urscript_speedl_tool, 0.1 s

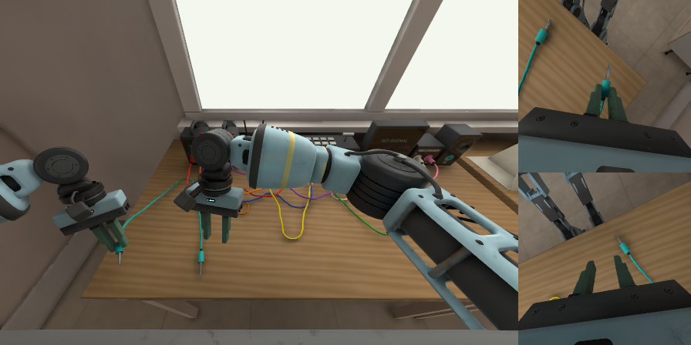R -101 397 182, -8 91 -42, -98 1 20, 34. L -341 422 172, 20 91 -37, -88 0 -47, 13. Base. Head 0 46. Camera 503, 0 72 70, 100 0 0

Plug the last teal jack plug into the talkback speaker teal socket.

speedl(in_tool([-0.004, 0.137, 0.084, 0.00, 0.00, 0.00]), a=5) # right
rq_move(176) # right
speedl(in_tool([-0.011, 0.011, -0.056, 0.06, -0.01, -0.11]), a=5) # left
rq_move(255) # left
set_base([0.000, 0.000, 0.00])
set_head([0.00, 0.00])
